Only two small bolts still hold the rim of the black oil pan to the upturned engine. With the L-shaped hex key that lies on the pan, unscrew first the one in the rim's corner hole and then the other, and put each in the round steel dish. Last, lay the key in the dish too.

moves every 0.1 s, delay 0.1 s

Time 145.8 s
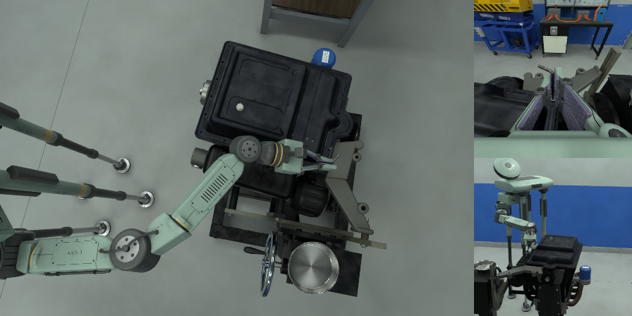C580 R560717285594533497497500400004e437694225

R500501498499469500500
R500501499499473500500
R500501499499479500500
R500501500499482500500
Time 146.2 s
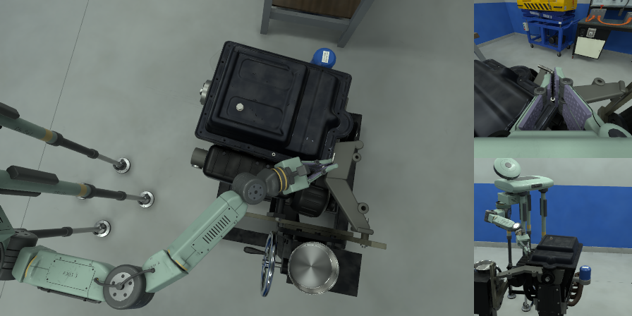C580 R560717284588533533535500406004e435693209

R500501499499483500500e499503491
R500501499500485500500
R501500499500487500500
R501499500499487500500
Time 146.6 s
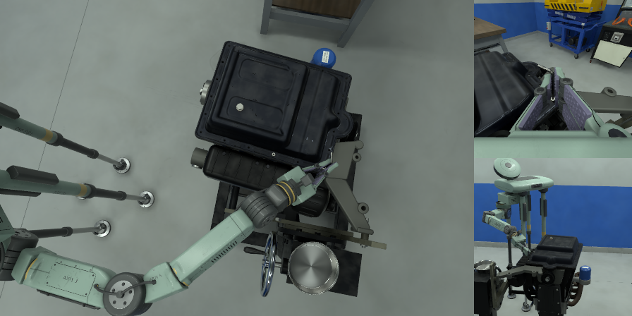C580 R561717284579533552555500417004e435698206

R501499499500486500500
R501499499500486499500
R501499499500487499500
R500497500500491499500
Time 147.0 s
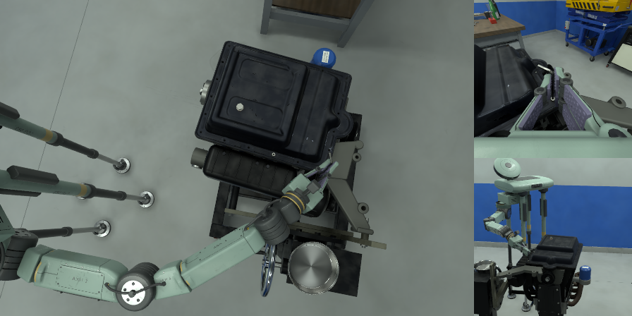C580 R561717284566534567571500429004e437709210

R500494500500497499500
R500493500500505499500
R500496501500511499500
R500500501500514500500
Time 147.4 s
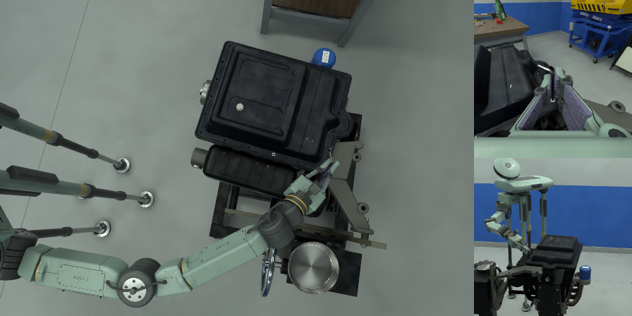C580 R561715284570533564568500426004e436707209

R499500501500514500500
R499499501500513500500
R499500500500513501500e495465504
R499500501500514501500e496472508
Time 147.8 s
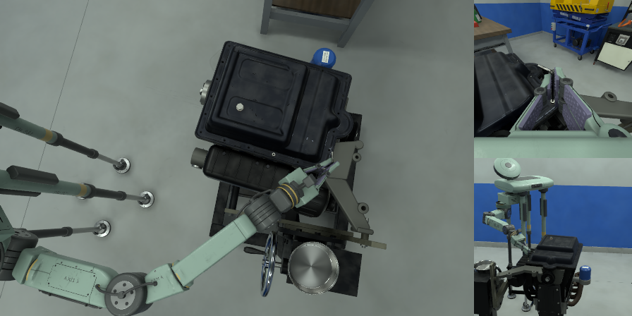C580 R561715284581533549552499415004e434693207

R499500501500515501500
R500499501501515500500
R501499501501515500500
R501500500500515500500
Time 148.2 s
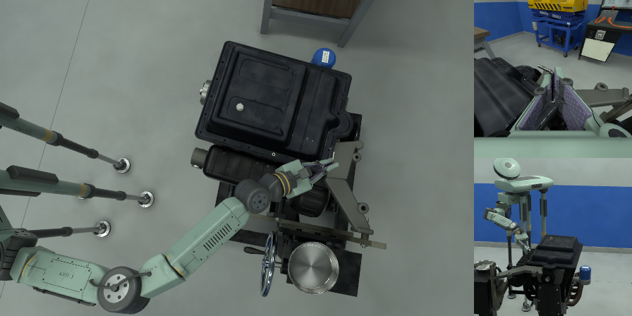C580 R561715284589533531533500406004e434689211

R500499501500516500500
R499499501500515500500e502497520
R500500501500517500500e501494527
R501500501500527500500
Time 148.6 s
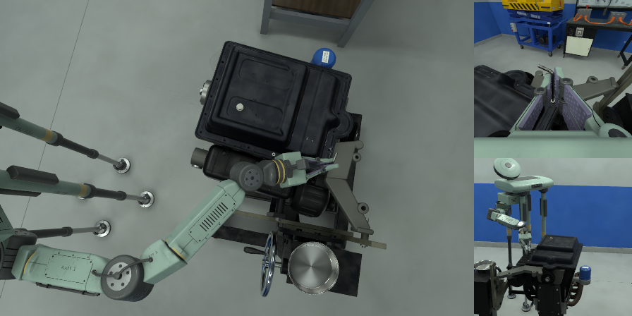C580 R561714285594533510510500401004e435689219

R500500503500534500500
R499501504499528500500
R498500501499515500500
R499501499500506500500
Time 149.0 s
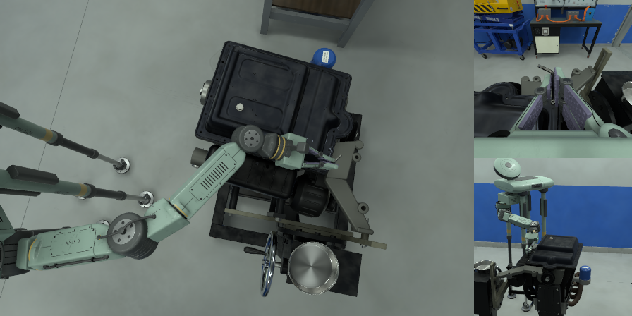C580 R560714285591533475474500403004e436693242

hold
hold
hold
R500502500
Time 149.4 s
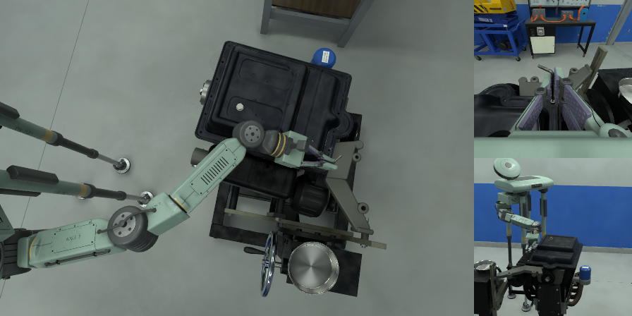C580 R560714285591533474473500404004e436693243

R499504501
R499505500
R500504500
R501503499500499500500
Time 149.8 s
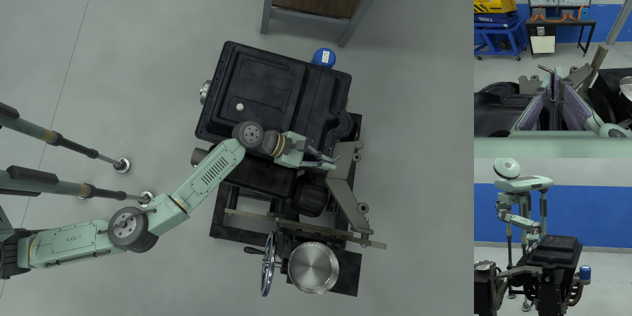C580 R560716286591533474473500404004e436694243

R500503500500498500500
R500501499500494500500
R501500499500488500500
R501500498500481500500
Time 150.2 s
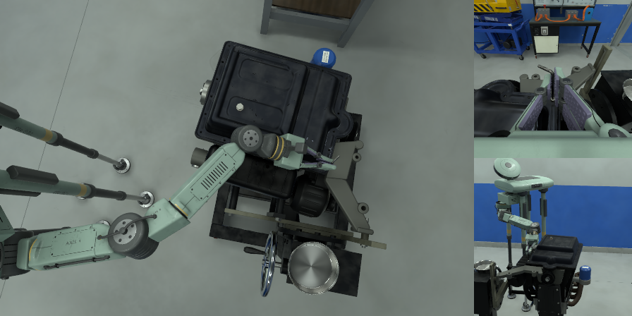C580 R560717285593533483482500402004e436692235

R501500498500475500500
R501501498500471500500e496490450
R500501499499470500500
R500501499499476500500
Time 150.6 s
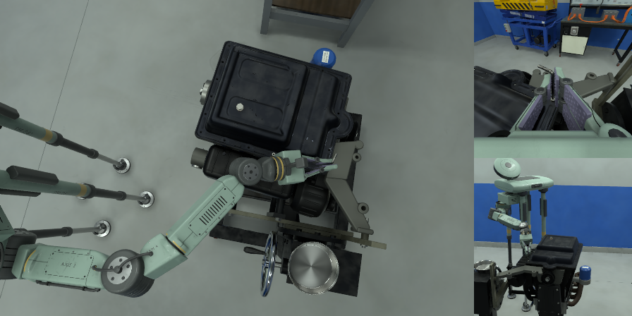C580 R560717285592534521522500403004e435688215

R500501500500482500500
R500501500500485500500e498499490
R500501500499485500500e499503492
R500501500499486500500
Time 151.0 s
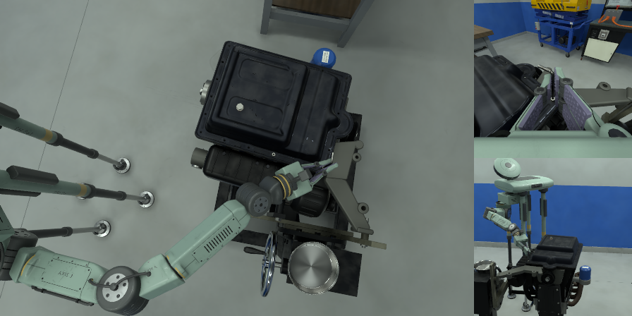C580 R560717284584534543545500411004e433688209

R501500500500488500500
R501500500500489500500
R501499501500488500500
R501499500501488499500
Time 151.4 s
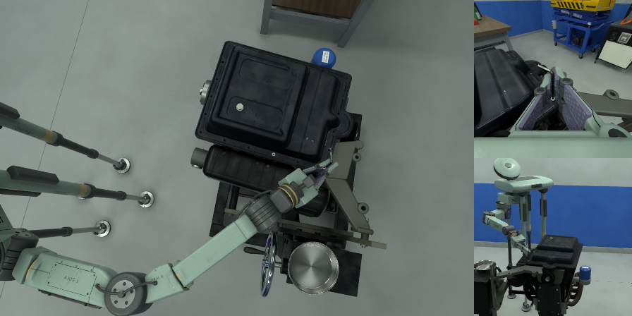C580 R561717284575535556560500420004e435700207

R501499500501487499500
R501499500501487499500
R500497500501491499500
R500494501
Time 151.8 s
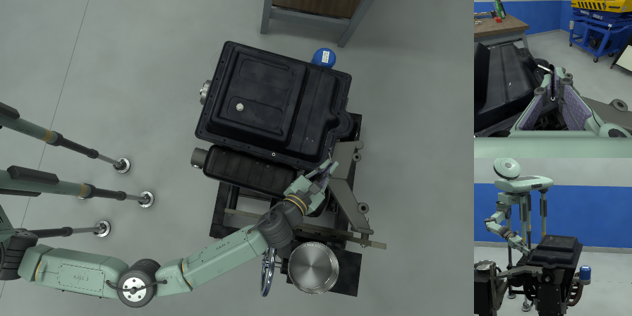C580 R561717283564534569573500431004e437709211

R500493501500505499500
R499495501500511500500
R499500500500513500500
R500500501500513500500
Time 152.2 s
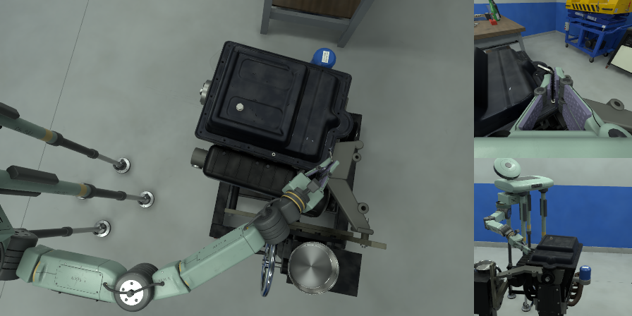C580 R561715284572533560564500423004e436703207

R499499502499513500500
R499499500499513501500
R499500499500513501500e493462512
R500501500501512501500
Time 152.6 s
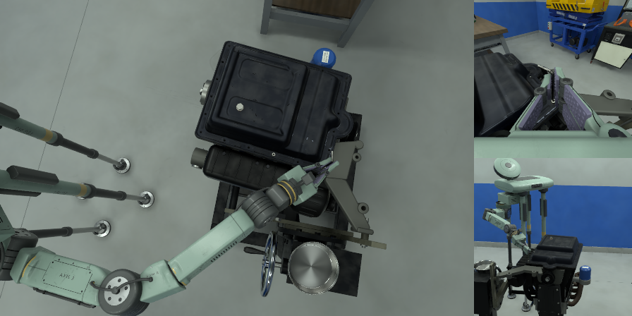C580 R560714284582534545549499413004e433686209

R500501501501512501500
R501499500500512500500
R500499501500512500500
R500500501501513500500
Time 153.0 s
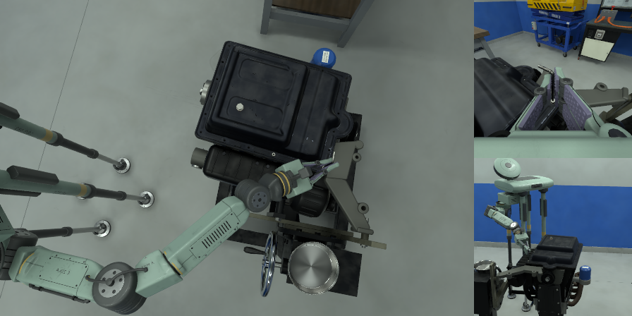C580 R560715285589534531533500406004e433685213

R500500500501512500500
R500500501500512500500
R500499501500512500500
R500500501500515500500
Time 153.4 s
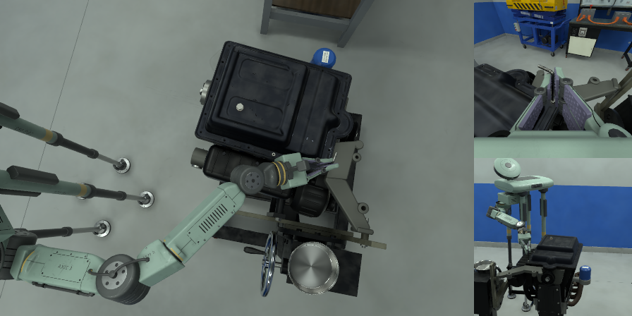C580 R560714285593534515516500401004e434686218

R501500501500526500500
R500500503499533500500
R498501504499527500500
R498500501500515500500
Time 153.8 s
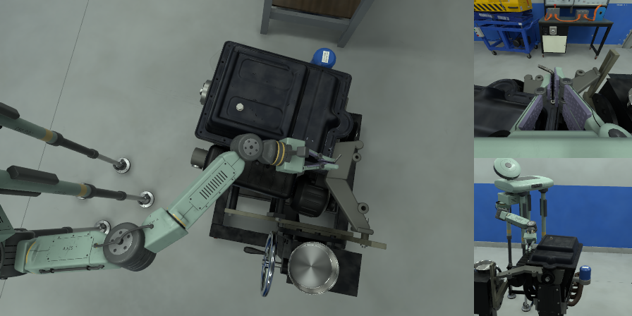C580 R560714286592534479478500402004e435690240

R500500498500506500500
R500500500
hold
hold
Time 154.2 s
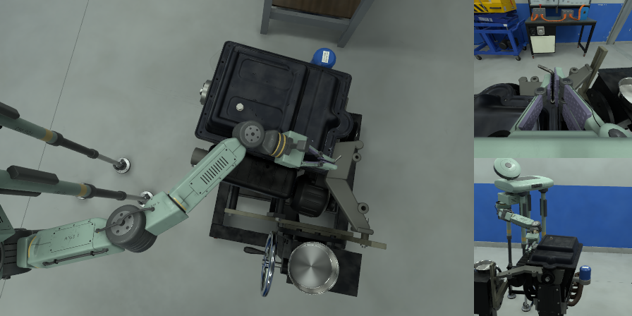C580 R560714286591534474473500404004e435692244

R500502500500500499500
R500504500
R500505500
R500504500
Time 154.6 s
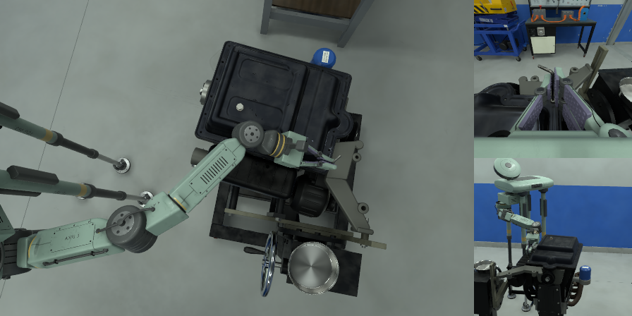C580 R560716286591533474473500404004e435692243

R500503500500499500500
R500503500500498500500
R500502500500494500500
R501501499500488500500e501487472
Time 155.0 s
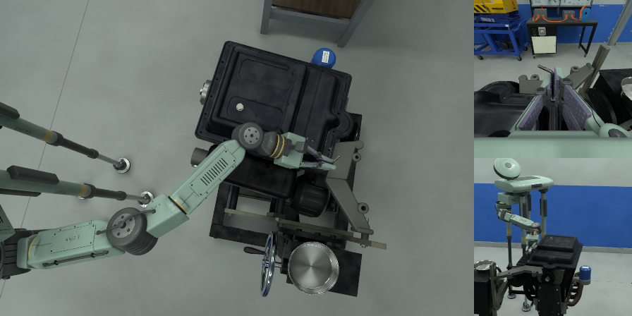C580 R560717286592533478477500403004e436691240

R501500498500481500500
R501500498500475500500
R501501498500471500500
R501501499499470500500
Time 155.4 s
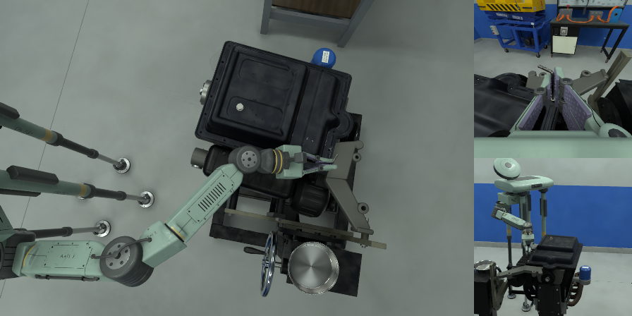C580 R560717285594533510510501401004e435686220

R500501499499476499500
R500501500499484500500
R500501500500487500500
R500501500500488501500
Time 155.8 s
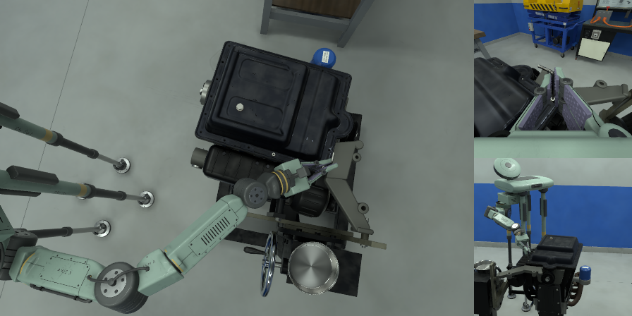C580 R560717284587533536538500408004e433685211

R500501500499489501500e498495499
R500501500499490500500
R500501500500491500500e502515491
R500500501500491500500e505524491
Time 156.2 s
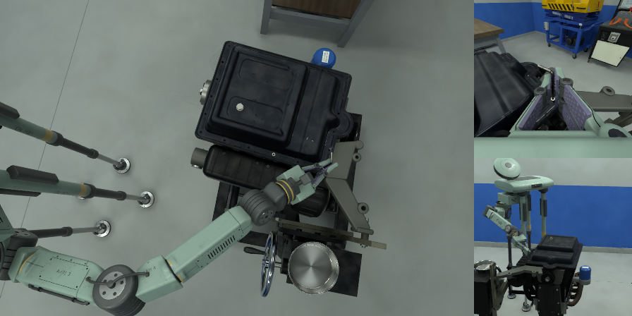C580 R560717284581533549552500414004e433687209

R500500501500491500500
R501500500500491500500
R501500500501491500500
R501499500501490499500
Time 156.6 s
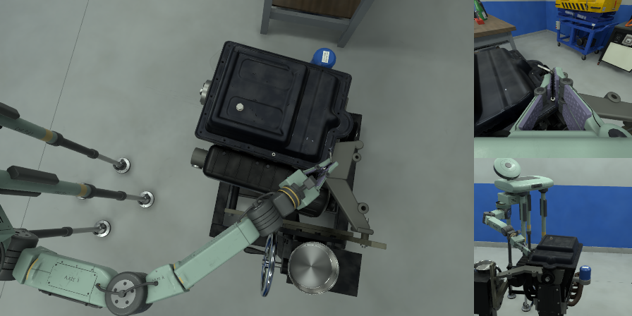C580 R561717284573534559563500422004e435700207

R501499500501488499500
R501498500501488499500
R500496500
R500494501500501499500
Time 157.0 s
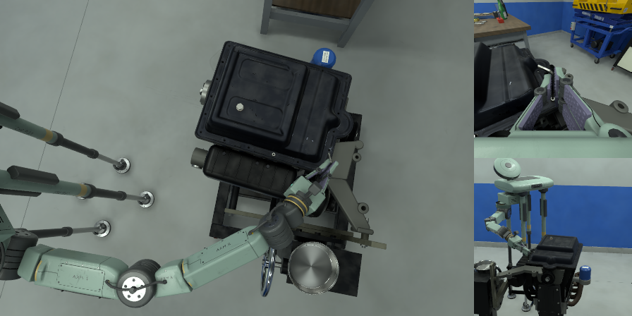C580 R561716283564533569573500432004e437707211

R500494501500507500500
R500498501500511500500e498487488
R500499500500512500500
R499500501500512500500
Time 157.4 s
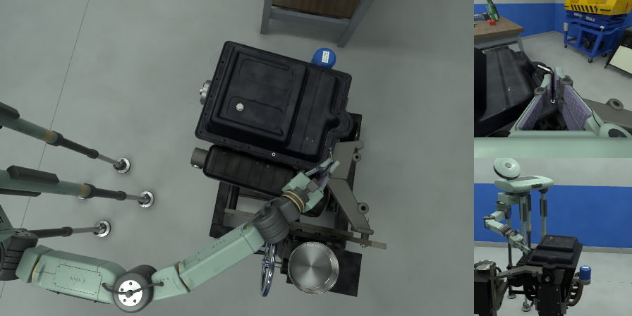C580 R561715284573533560563500423004e435702207

R499500501500512500500
R499500501500512500500
R499500500500511501500
R499499499500510501500
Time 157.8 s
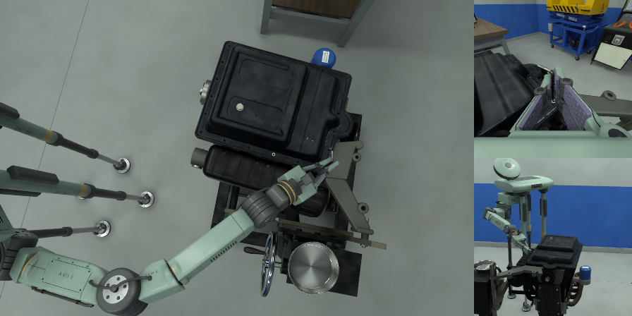C580 R560714285582532547550499413004e432683211

R500501499500509502500
R500501500501509501500
R500501500501509500500
R501499500500509499500
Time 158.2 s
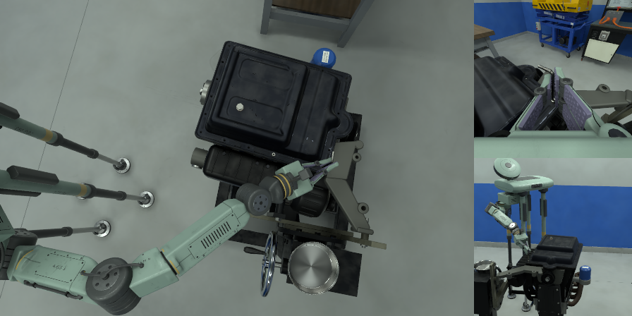C580 R560715284587533536538500408004e432680214

R501499500500509500500
R500499501500509500500
R500500501500509500500
R500501501500509500500
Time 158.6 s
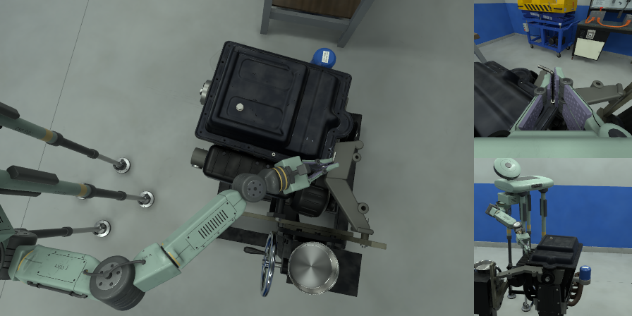C580 R560714285591533524526500403004e433682216

R500501500500508500500
R499500501500508500500
R500500500500509500500
R500500501500513500500
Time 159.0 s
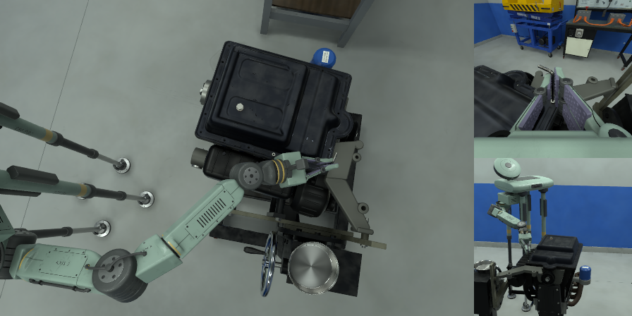C580 R560714285594533513513500401004e433682220

R501500501500525500500
R500499503500532500500
R498500504500526500500
R499501501500514500500
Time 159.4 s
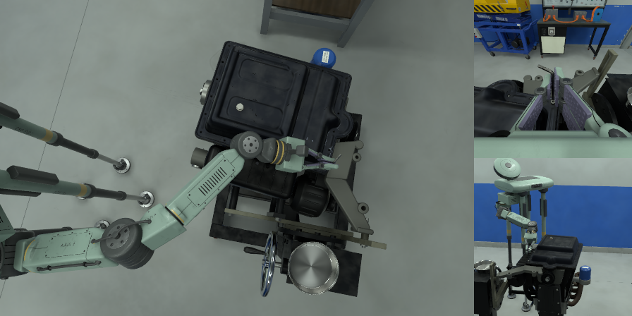C580 R560714286592533478477500403004e435688241

R500500499
hold
hold
hold
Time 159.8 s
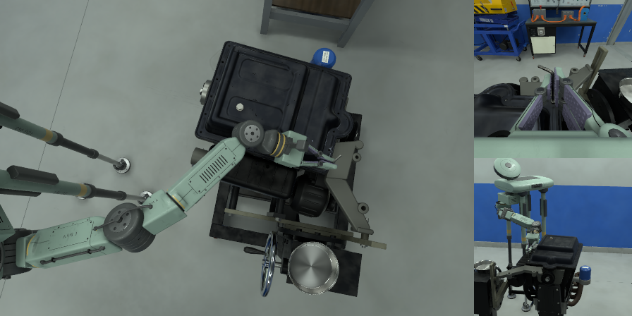C580 R560714286591533475473500404004e434690244

hold
R500500500
hold
Re502506497
Re503510495
Re504512496
R500500500e503512496
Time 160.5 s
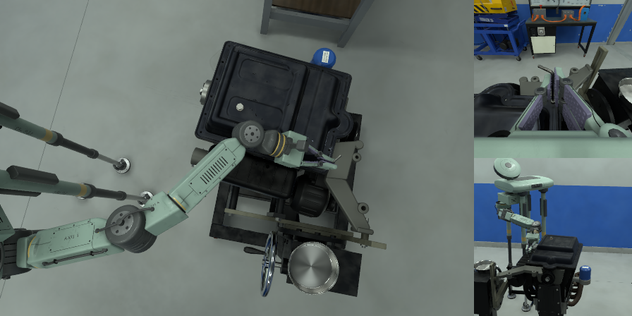C580 R560714286591533475473500404004e436693243

R500502499500501499500
R500504499
R500504500
R500503500
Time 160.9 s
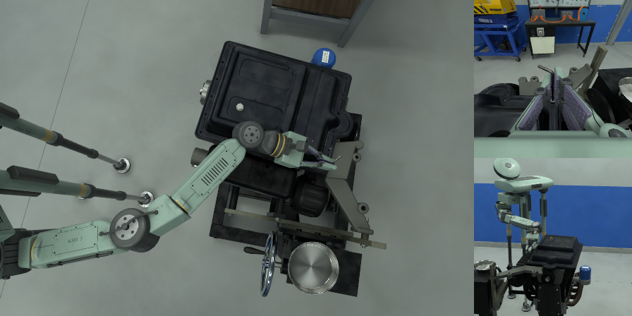C580 R560715285591532474472500404004e436696243

R500503500500499500500
R500503500500498500500
R501503499500494500500
R501501499499490500500
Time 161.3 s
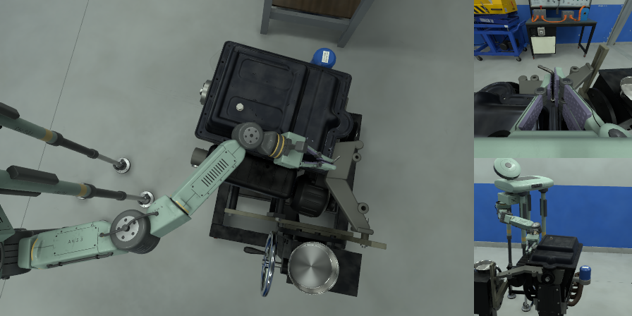C580 R560716286591532476474500403004e436695239

R501500498499483500500e501489460
R501501498500476500500
R501501498500472500500
R501501498499470500500
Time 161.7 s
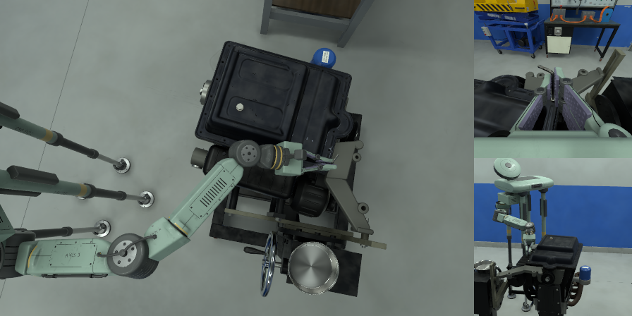C580 R560717285594533503503501400004e436692219

R500501499499473500500
R500501499500478500500
R500501500499482500500e498501487
R500501500499483500500e499506490
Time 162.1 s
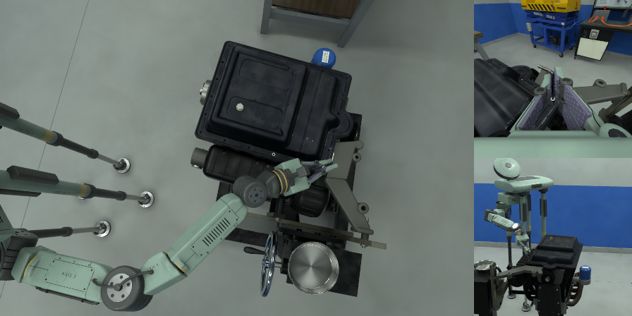C580 R560717284587533536538500408004e434692208

R500501500500485500500
R501500500500487500500
R501499500499488500500
R501499500500487499500
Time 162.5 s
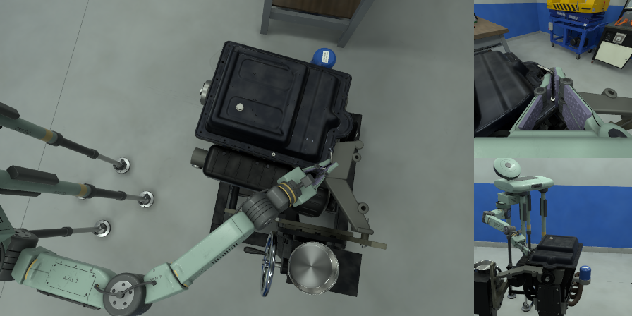C580 R561717284578533554557500418004e435700206

R501500499501486499500
R501499499501486499500
R501498500500490499500
R500495500
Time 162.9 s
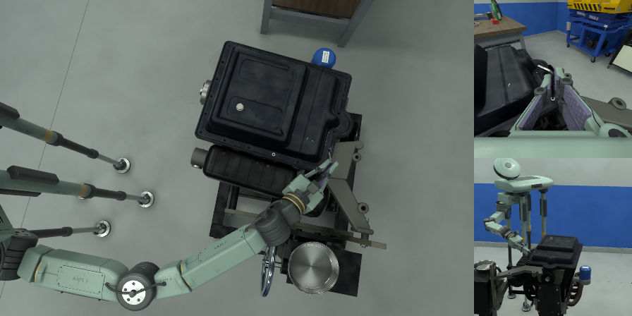C580 R561716283566533568572500430004e437709211

R500493501500504499500
R500494501500510499500
R500499501500513500500
R499500501500513500500
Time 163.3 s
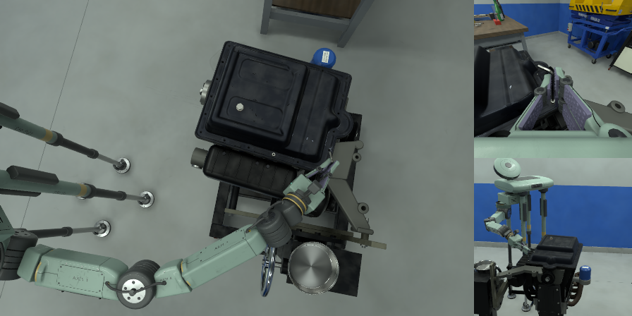C580 R561714284571533563567499425004e436705207

R499500501500513500500
R499500500500513500500e495464502
R499500500500514501500e496471507
R499500501500515501500
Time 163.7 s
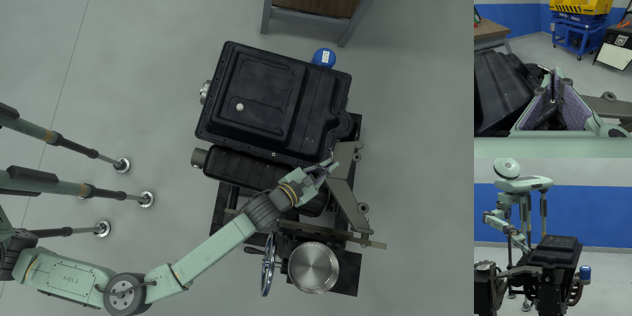C580 R560715284581532548551499414004e434691207

R500499501500515501500
R500499501501515500500
R500499501501515500500
R501499500501515499500
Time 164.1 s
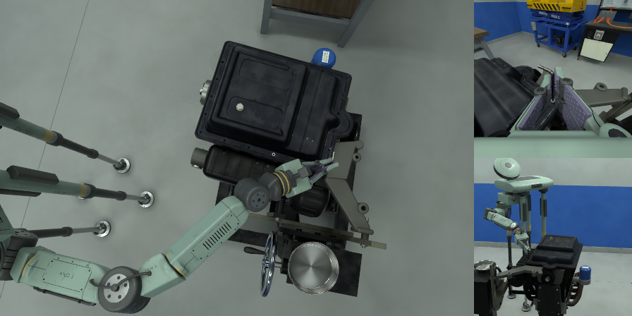C580 R560715284590533530532500405004e434690211

R500499501500515500500
R500501501500516500500e502496524
R500501502500524500500
R501499502500533500500
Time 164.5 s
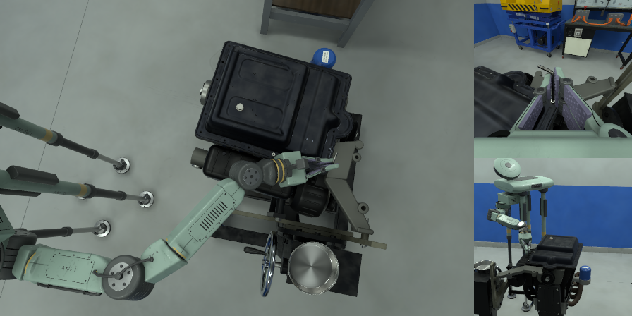C580 R560715285594533508508500400004e436690223

R499500503500530500500
R498501502500519500500
R499501499500509500500
hold
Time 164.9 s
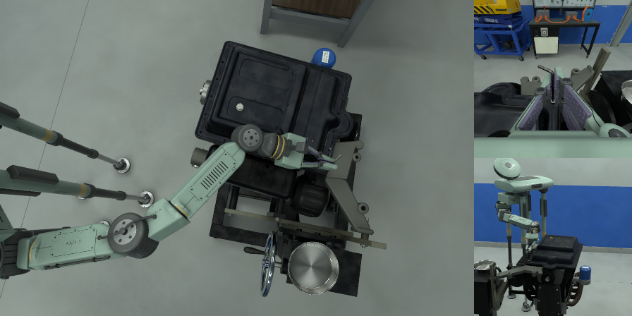C580 R560714285591532475473500404004e436694243

hold
R500500500
hold
R500501500
R500503500499499500500
R501505500
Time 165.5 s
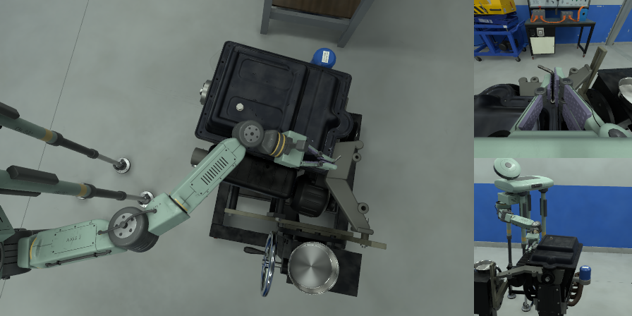C580 R560715286591533474472500404004e436694243

R501505500
R500503500
R500504500501498501500
R500504500501494501500
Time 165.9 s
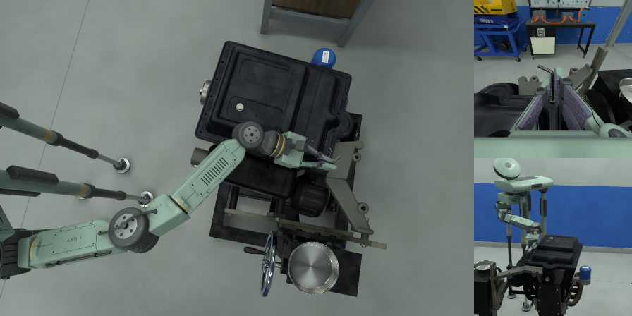C580 R560715285591532474473499404004e436694242

R500504500500489501500
R501504499500483501500
R501504499500476502500e499489450
R501504498500471501500e497491447
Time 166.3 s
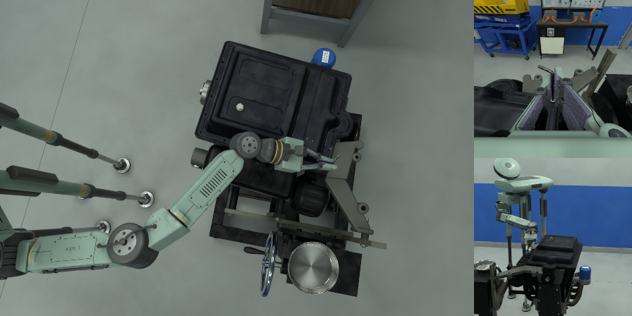C580 R560715285594532492492500400004e436691226

R500505498499469501500
R500504498499473501500
R500505499499479501500
R500505500500483501500
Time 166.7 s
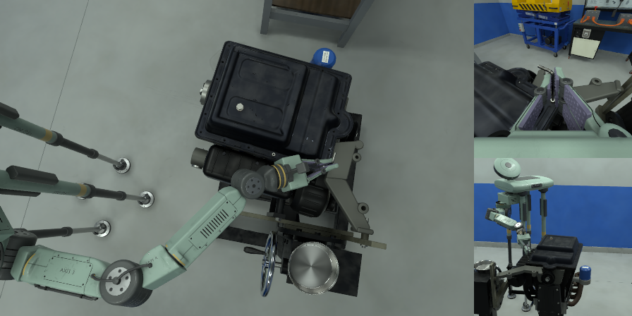C580 R560716284590533530532500405004e434689210

R500505500500484501500e499502492
R501505499499486501500e501513492
R501503500499487500500e504523493
R501503500500488500500
